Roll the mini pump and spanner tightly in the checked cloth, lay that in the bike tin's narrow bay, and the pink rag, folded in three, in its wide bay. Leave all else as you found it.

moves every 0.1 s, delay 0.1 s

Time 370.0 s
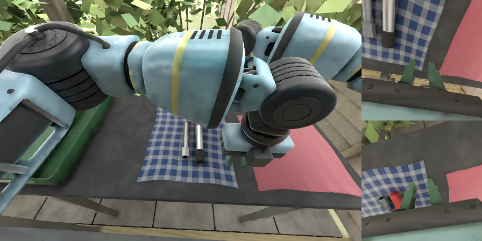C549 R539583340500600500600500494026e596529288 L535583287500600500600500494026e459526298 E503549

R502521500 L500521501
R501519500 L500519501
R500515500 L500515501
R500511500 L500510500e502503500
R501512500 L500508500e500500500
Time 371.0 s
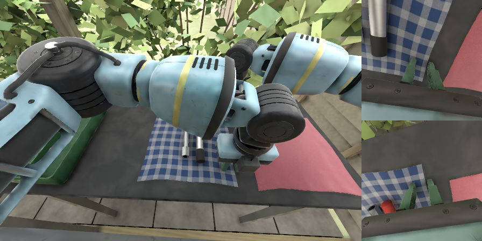C549 R540591340498600500600502494019e598533289 L535592288499600500600501494020e459529299 E503549

R501502500e499498500
hold
hold
R501502500
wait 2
R498495500 L498495500
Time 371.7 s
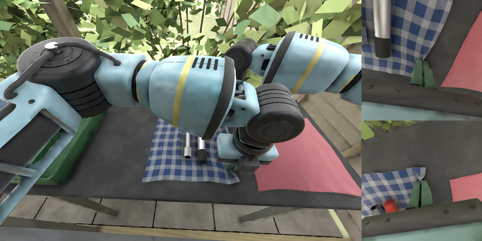C549 R540591340499600500600501494002e597532288 L535592288500600500600500494002e459529299 E503549

R495487500 L495486500
R490476501 L490477500
R485471501 L485472500
R479472501 L479471501
R475476502 L475476501
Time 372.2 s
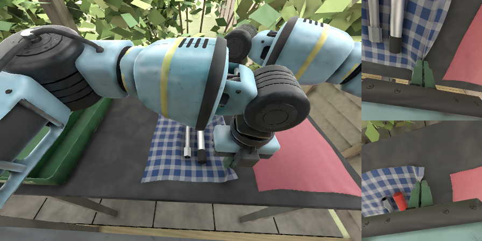C549 R535580340499600500600500494002e592527290 L529581288500600500600500494002e452523299 E503549

R471483502e474487506 L471484502
R469491502 L469491502
R468499502 L467499502e467496501
R467507501 L467506502500500500500
R470513501 L470512502
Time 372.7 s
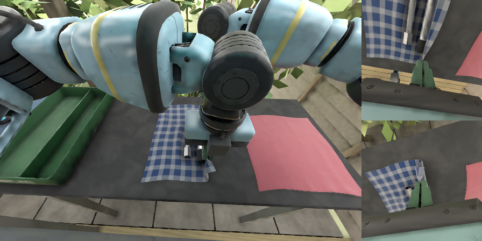C549 R518575341500600499600500494002e577524293 L513576289500600500600500494002e435521300 E503549

R475517502 L475517502
R479518502 L480518501
R483517500 L484517501
R488512500 L488513501
R493508500 L492508500
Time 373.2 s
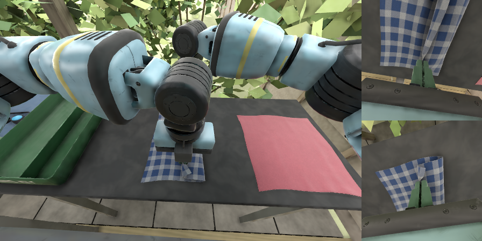C549 R506583341500600499600500494002e567529295 L501584290500600500600500494002e424526300 E503549

R497505500
L499501500
hold
hold
hold
R500500500500500500512 L500500500500500500512
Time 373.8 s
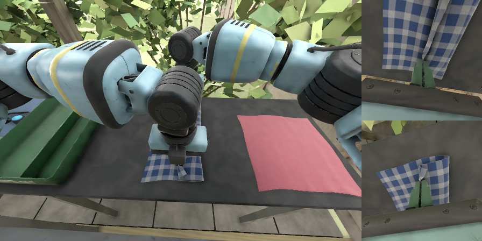C549 R505585341500600500600500494002e566530295 L499586290500600500600500494002e423527300 E503549

hold
hold
hold
R499501500 L499501500
R497503500 L497504500
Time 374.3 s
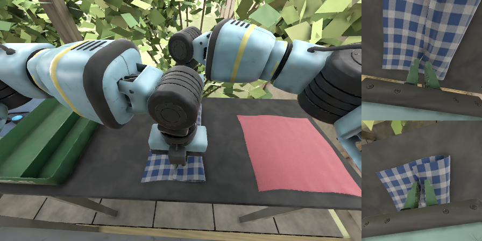C549 R505585341500600500600500494014e566530295 L499586290500600500600500494014e423527300 E503549

R492506501501500500500 L493506501
R487507501502500500500 L488507501
R482503501504500499500 L483503501
R478497501507500499500e484493499 L478496501
R474490501508500500500e482489498 L474490501e473492491
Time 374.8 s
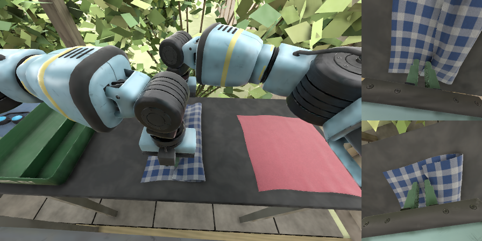C549 R497586342501600506600500494014e560530295 L491587290500600500600500494014e415528299 E503549

R470484501508500500500e476489497 L470485502
R470484501507500500500e474489496 L471484502
R475488501505499500500e479494496 L476488501
R485493501503500500500 L484493501
hold
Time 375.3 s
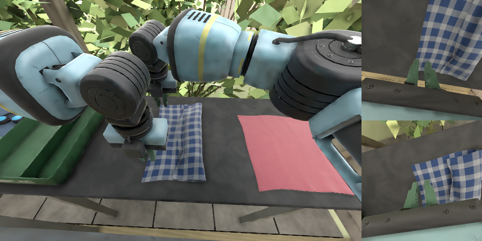C549 R484580343501599516600500494014e549525294 L478580291501600500600499494014e401524293 E503549

hold
hold
R500500500 L500500500
R500503500500500500512 L500503500500500500512
R500509500 L502509500
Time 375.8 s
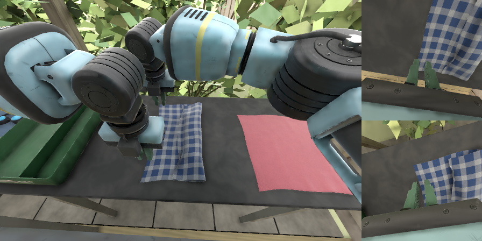C549 R483580343501599517600500494018e549525294 L478581291500600500600500494021e401524293 E503549

R501516500 L503516500
R501521500 L502520500
R500521499 L501520500
R499517499 L501518499
R500513500 L501513499
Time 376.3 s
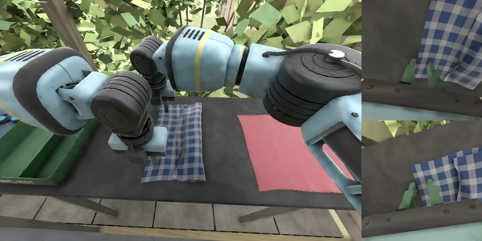C549 R484589342501599517600500494026e549531294 L479590291500600500600500494026e402530294 E503549

R500508500 L500508500
R500508500 L500506501
hold
hold
R500505500499499500474 L500504501500500500490
R500502500 L500502501500500500490
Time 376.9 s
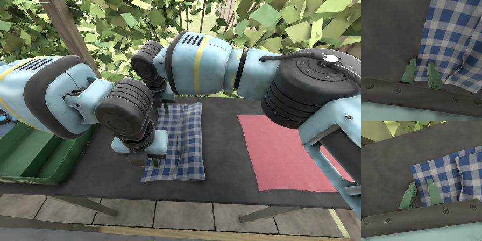C549 R484590343501598517600500494026e549531295 L479591291500600500600500494026e402531295 E503549

R500502500500500501500 L499502500500500500490
L499502500500500500492
R499502501 L499501500500499500494
hold
hold
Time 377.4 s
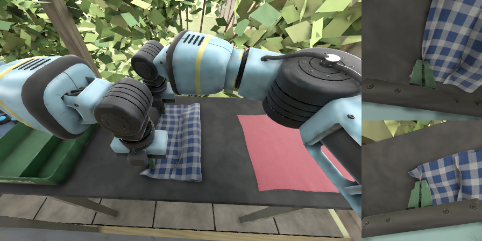C549 R483590343501598517600500494002e549531295 L479591291501600500600499495003e402531294 E503549

hold
R503494500e503493500 L503493500
R507484500e507486500 L507483500
R515473500498500500500 L514473499
R522467500496500500500 L521468498
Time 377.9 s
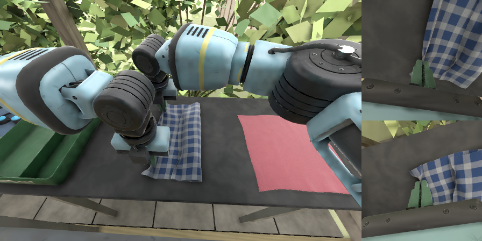C549 R487584342501599516600500494002e553527294 L482585291501600500600499495003e405527295 E503549

R529468499493500500500 L528469498
R534475499491500500500 L534475498e535479506
R539485499491500500500 L538485497e539486507
R542496498492500500500 L540496497e541494507
R540507499495500500500 L539507498
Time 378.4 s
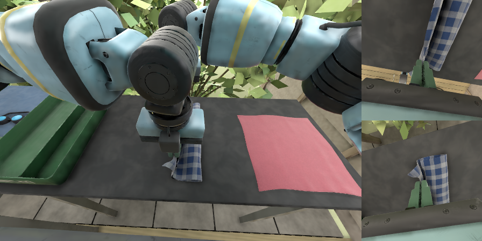C549 R505573341500600502600500495002e567523294 L501574290500600500600500495003e424519299 E503549

R535514499 L535514498
R528518499499500500500 L527519498
R522520499 L521521498
R516521499e515507498 L516521499
R512520500 L512520499
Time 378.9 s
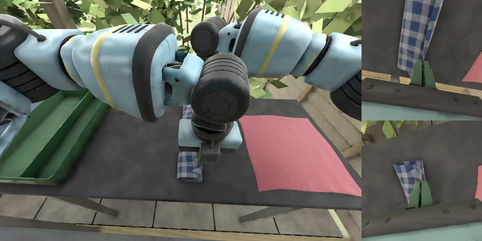C549 R520582340500600500600500494002e580528293 L515583289500600500600500495003e439524301 E503549

R509515500 L508517499
R506512500 L505513499
R503506500
L500503500
hold
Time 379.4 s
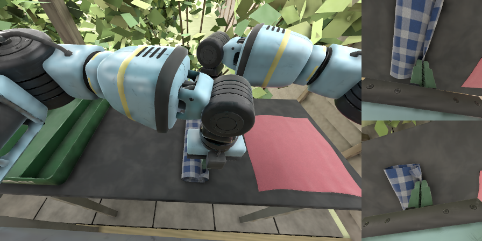C549 R522587340500600499600500494002e583530293 L518589289500600500600500495003e442527301 E503549

hold
R500500501500500500512 L500500500499500500511
hold
hold
hold
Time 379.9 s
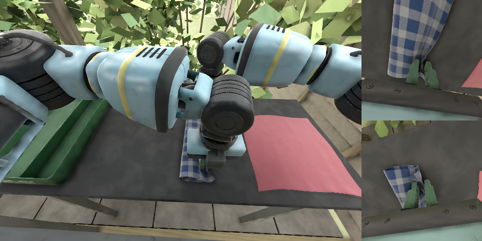C549 R523587341500600500600500494014e583530293 L518589289500600500600500495014e442527301 E503549

hold
hold
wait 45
R503501500 L503501500
R507501500 L507501499
R511497499 L510497499
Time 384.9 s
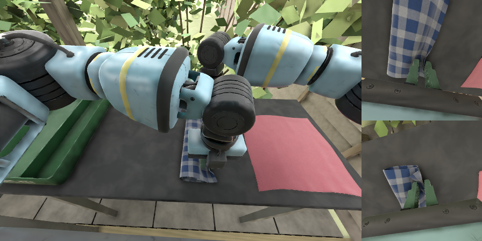C549 R524588340500600500600500494014e584531293 L519589289500600500600500495014e444528301 E503549

R511492499 L511492499
R503484501 L503484499
R492479502 L491479498e492486498
R477481505 L476481498e478484498
R467487508 L467486496e469491499
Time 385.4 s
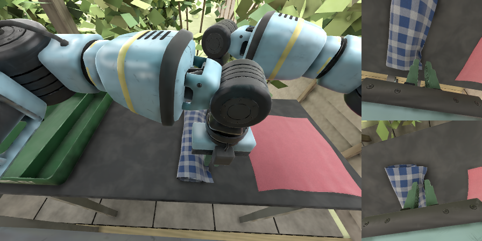C549 R522579341499600500600501494014e581527293 L517581288500600500600500495014e441522300 E503549

R469492508 L469492496e471496499
R477494506 L476495497
R489498503 L488498498500501501500
R496499501 L497499499
R500500500
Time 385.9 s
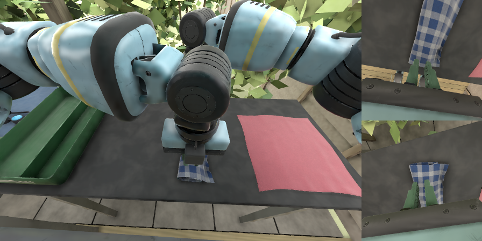C549 R512577344500600499600500495014e570526295 L507578286500600500600500494014e431521300 E503549

hold
hold
hold
R501501500500500500540 L500501501500500500540
R501503500500500500540 L500502502500500500540
R501504500500500500540 L500504503500499500540
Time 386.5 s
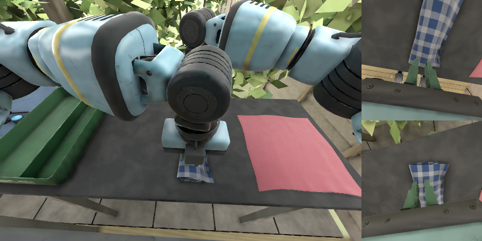C549 R512577344500600500600500495024e571526295 L507578287500600500600500494030e431521300 E503549

R501505500500500500540 L500505504500499500540
R502505500500500500540 L500505504500500500540
R502506499500500500536 L500506504500500500530
R501510500 L500510503
R500514500e500503501 L500514501
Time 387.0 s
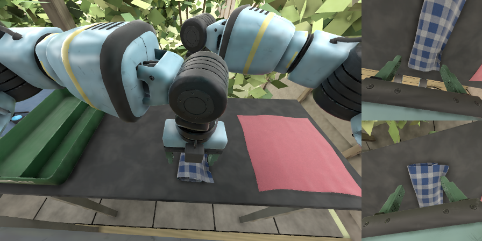C549 R513580344500600500600500495095e572528295 L507581289500600500600500495096e431523301 E503549

R500518500 L500518500
R500519499 L500520500
R500517500 L500517500
R500512500 L500512500
R500507500 L500506500
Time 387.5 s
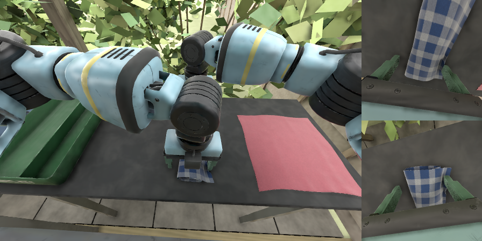C549 R513589344500600499600500494096e572532295 L507590289500600500600500495096e431528301 E503549

hold
R500500500
hold
R500500500500500500460 L500500500500500500460
R500500500500500500460 L500500500500500500460
R500500500500500500460 L500500500500500500460
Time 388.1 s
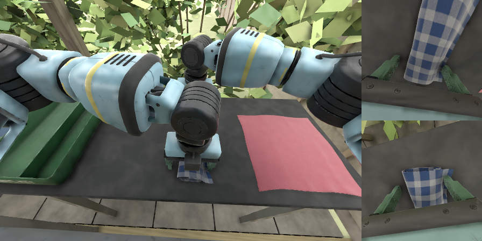C549 R513590344500600500600500494083e572532295 L507591289500600500600500495089e431529301 E503549

R500500500500500500460 L500500500500500500460
R500500500500500500490 L500500500500500500460
R500500500500500500490 L500500500500500500490
R500500500500500500490 L499500500500500500490
R500500500500500500490 L499500500500500500490
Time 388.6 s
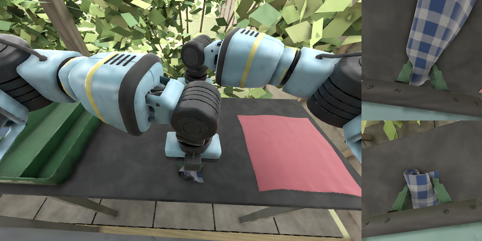C549 R513590344500600499600500494034e572532295 L507591289500600500600500495045e431529302 E503549

R500500500500500500490 L500500500500500500490
R500500500500500500490 L500500500500500500490
R500500500500500500490 L500500500500500500490
L500500500500500500490
R500500500500500500490 L500501500500500500490
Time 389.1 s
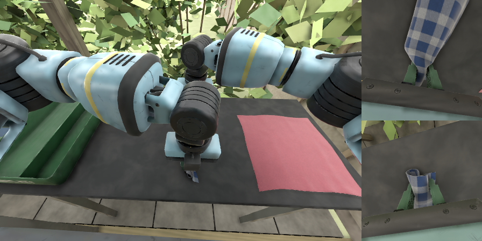C549 R513590344500600499600500494023e572532295 L507591289500600500600500495014e431529301 E503549

R500500500500500500490 L500501500500500500493
R500500500500500500490 L500500500500500500494
R500500501500500500494
R500501501500500500494
L500501500
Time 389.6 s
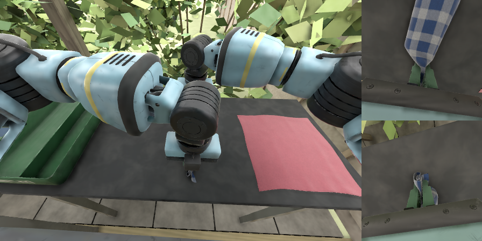C549 R513590343500600499600500495006e572532295 L507591289500600500600500495007e431529302 E503549

hold
hold
R500501501501500500490
hold
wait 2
R500495501 L500495500
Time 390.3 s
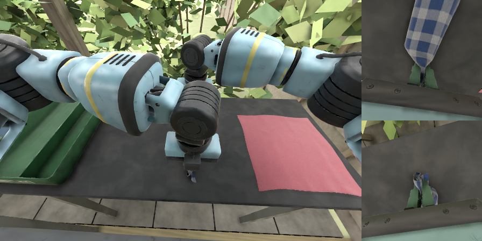C549 R513590343500600500600500495005e572532295 L507591289500600500600500495007e431529302 E503549

R500488501500501500500 L499488500
R501480502500502500500 L498481502500501500500
R501475505500503500500 L495476506500504500500
R501473512500508500500 L488473515500508500500e484487496
R501474519500513500500 L481474524500513500500e477489495
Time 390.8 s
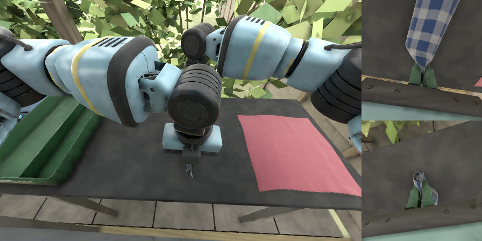C549 R513581345500600500600500491005e570528295 L505582291500600500600500490006e427524300 E503549

R501474525500516500500 L476474530500516500500e475491494
R501476525500516499500 L476476530500516500500
R501480520501514499500 L481479525500513500500
R501485514501510500500 L486485518500509500500
R502492508 L493492509500505500500
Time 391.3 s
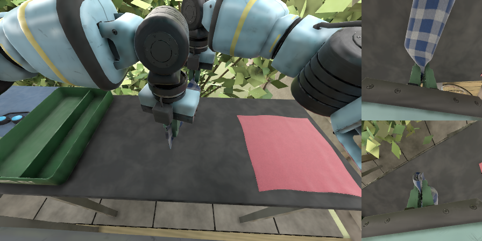C549 R513569356500600499593500464005e557524294 L493570306501600500594499465006e417521298 E503549

R501498503500502500500
hold
R501500500
hold
B500503503
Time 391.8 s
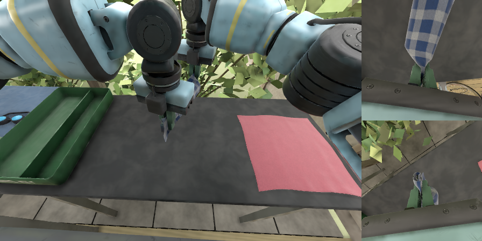C549 R514568358500600499592500462005e555524294 L492569307501600500593499462006e416521297 E503549

B500508509
B500515516
B499520522
B499525527
B499529532
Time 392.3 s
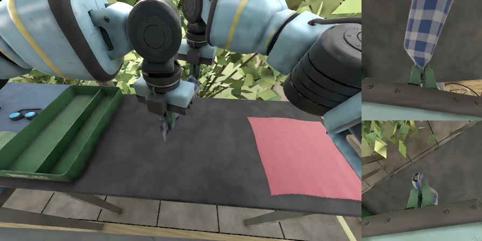C549 R514568358500600499592500462005e553524295 L492569307501600500593499462006e413521296 E503549

B498532535
B498533538
B498534539
B498535539
B499534537
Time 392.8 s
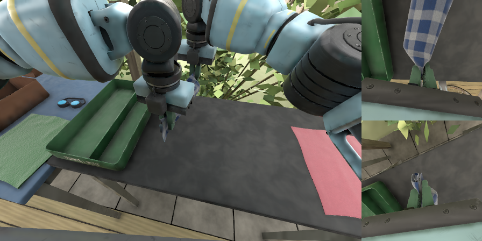C549 R514568358500600499592500462005e552524295 L492569307501600500593499462006e413521296 E503549

B499532535
B499528532
B499524527
B499520522
B499515516
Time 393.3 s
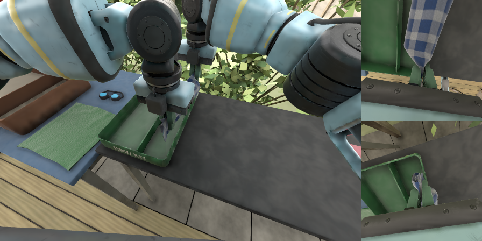C549 R514567358500600499592500461005e554524295 L492569307501600500592499462006e414521297 E503549

B500509510
hold
L501500500500500501500
hold
hold
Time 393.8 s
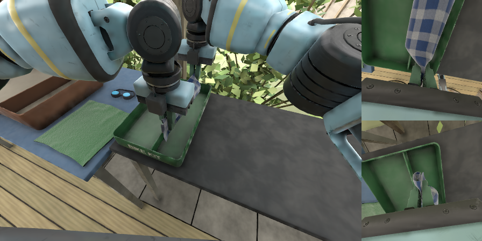C549 R514568358500600499592500461005e555524294 L492569307500600500592500462006e416521297 E503549

hold
hold
hold
R500500500
R501504498 L502504498
